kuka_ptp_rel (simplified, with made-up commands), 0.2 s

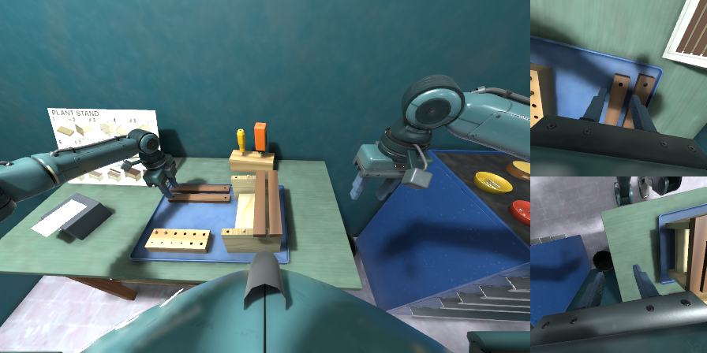R joints 89 62 -78 124 95 -98 64, 368 -236 246, 0 1 -100, 1 100 1, 50. L joints 76 49 -92 73 85 -76 -66, 534 342 67, 0 0 -100, 100 -3 0, 43. Torso joints 409. Base. Head 0 45. Camera 111 0 559, 71 0 -71, 0 -100 0

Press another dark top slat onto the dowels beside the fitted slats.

L: PTP_REL {A1 -0.07, A2 -0.05, A3 0.01, A4 -0.04, A5 -0.04, A6 0.06, A7 0.03}
